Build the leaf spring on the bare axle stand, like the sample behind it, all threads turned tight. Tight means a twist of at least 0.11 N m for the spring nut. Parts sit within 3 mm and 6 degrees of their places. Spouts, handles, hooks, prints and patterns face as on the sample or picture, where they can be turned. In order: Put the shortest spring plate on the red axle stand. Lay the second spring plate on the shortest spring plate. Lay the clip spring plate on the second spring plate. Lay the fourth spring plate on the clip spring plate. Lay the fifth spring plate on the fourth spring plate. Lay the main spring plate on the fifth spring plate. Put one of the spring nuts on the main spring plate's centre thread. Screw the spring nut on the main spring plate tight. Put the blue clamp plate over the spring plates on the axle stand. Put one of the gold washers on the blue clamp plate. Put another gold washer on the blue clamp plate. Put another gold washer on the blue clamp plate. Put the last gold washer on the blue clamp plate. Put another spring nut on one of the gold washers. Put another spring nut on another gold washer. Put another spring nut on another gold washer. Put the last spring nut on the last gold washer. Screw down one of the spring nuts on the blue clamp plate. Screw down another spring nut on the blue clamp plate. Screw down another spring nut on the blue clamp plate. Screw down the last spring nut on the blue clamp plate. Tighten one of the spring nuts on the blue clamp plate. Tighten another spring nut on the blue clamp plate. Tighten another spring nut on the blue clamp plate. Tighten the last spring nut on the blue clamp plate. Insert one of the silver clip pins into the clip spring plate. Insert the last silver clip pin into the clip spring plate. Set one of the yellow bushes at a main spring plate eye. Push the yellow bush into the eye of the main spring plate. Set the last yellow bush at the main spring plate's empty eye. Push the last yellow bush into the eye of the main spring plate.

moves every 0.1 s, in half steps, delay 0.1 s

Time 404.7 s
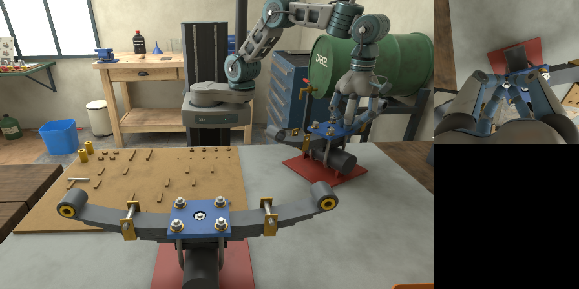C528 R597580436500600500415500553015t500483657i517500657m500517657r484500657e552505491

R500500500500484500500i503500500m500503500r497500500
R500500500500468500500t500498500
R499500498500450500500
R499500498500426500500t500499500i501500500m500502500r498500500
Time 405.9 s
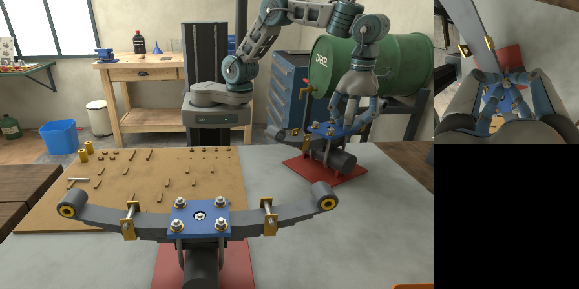C528 R597580436500600500456500410024t500478658i522500657m500522658r478500657e549503488

R500498500500394500500
R500500500500394500500
R499500498500394500500
R498500501500394500500
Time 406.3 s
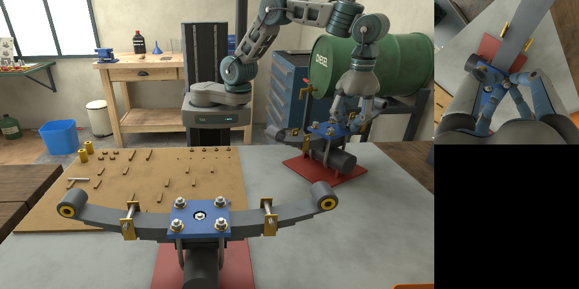C528 R597580435500600500532500405024t500478658i522500657m500522658r478500657e548503487

R499500503500394500500
R500500500500394500500
R499500498500394500500
R500498500500394500500
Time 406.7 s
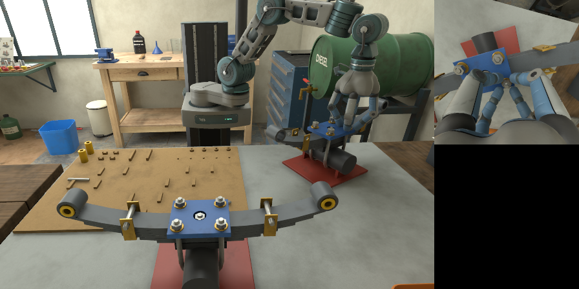C528 R597579436500600500590500456024t500478658i522500657m500522658r478500657e546502485

R500498500500394500500
R500500500500394500500
R500500500500402500500
R500500500500438500500
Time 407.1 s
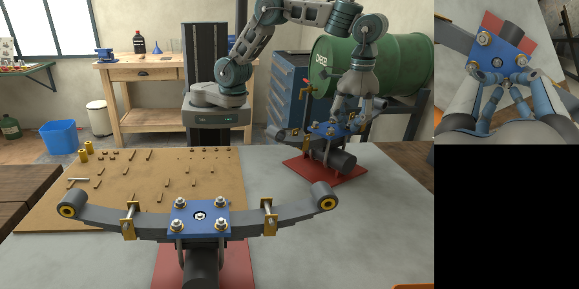C528 R597579436500600500595500532024t500478658i522500657m500522658r478500657e544502483

R498500501500476500500
hold
hold
R500500500500506500500t500506500i496500501m500494500r504500501
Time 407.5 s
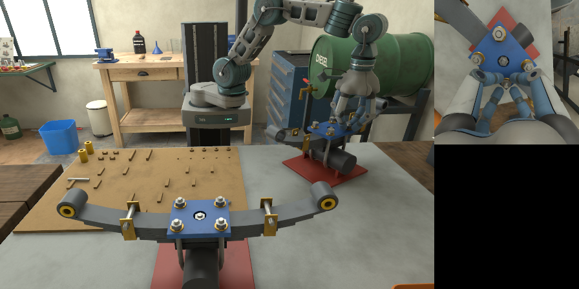C528 R597579436500600500587500550024t500478658i522500657m500522658r478500657e543502482

R500500500500512500500
R500500500500526500500i496500500r505500500
R500498500500542500500t500501500i494500500m500496500r506500500e510498508
R500500500500570500500t500505498i495500498m500494497r505500498
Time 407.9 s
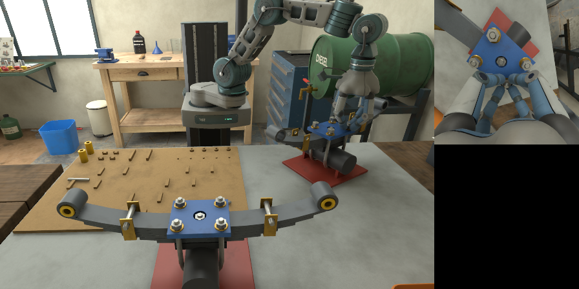C528 R597579436500600500593500537016t500483658i518500658m500518658r482500658e543502483

R500500500500596500500t500508496i490500495m500487494r510500495
R500500500500606500500t500512493i487500492m500483490r514500491
R500500500500608500500t500511494m500484491
R500500500500608500500r513500493
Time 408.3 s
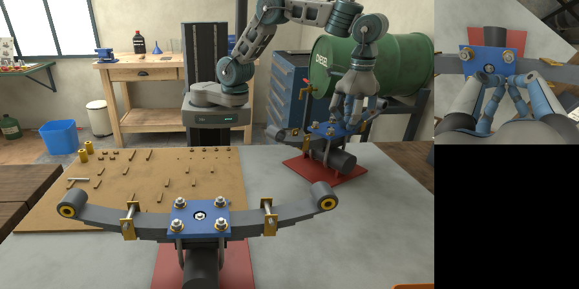C528 R597579436500600500595500469013t500484657i515500656m500517658r484500657e545502485

R499500498500610500500i489500494
R499500498500610500500
R499500498500608500500
R497500499502608499500
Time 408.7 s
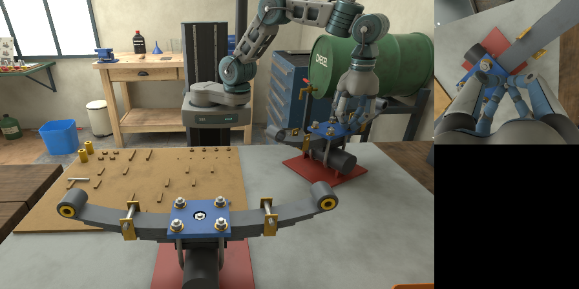C528 R598579436500600500543500410013t500484657i515500656m500516657r484500657e547502486

R498500501500608500500
R498500501500608500500
R498500501500608500500e512506511
R498500501500610500500
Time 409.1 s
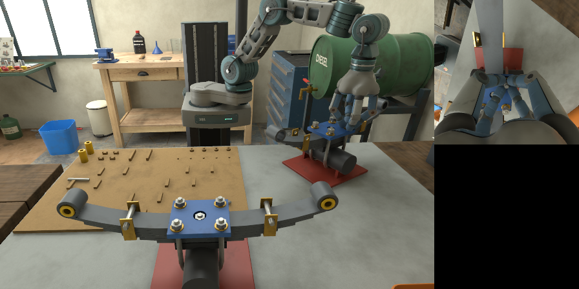C528 R598580436500600500465500406013t500484657i515500656m500517657r484500656e549503488

R498500501500610500500
R498500501500608500500
R498500501500608500500
R498502501500608500500t500508496i491500495m500486493r509500495
